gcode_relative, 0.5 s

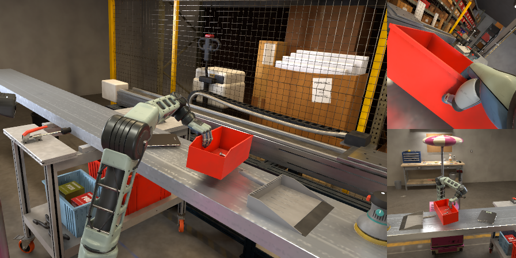R 831 -10 1122, 18 -18 -97, 34 -91 24, 0, tips 14 30 103, 18 40 105, 4 39 103, -11 39 103, -23 39 92. Camera -88 -774 1583, 70 64 -32, 69 -72 6

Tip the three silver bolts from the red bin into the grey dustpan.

G91 G1 X5.9 Y-70.8 Z67.0 A-0.9 B15.6 C7.5 S0.0
M100 (thumb) -1.0 -0.1 1.0
M100 (index) 0.1 -1.8 -0.3
M100 (ring) 0.9 -5.4 -2.7
M100 (little) 0.2 -1.1 -0.6
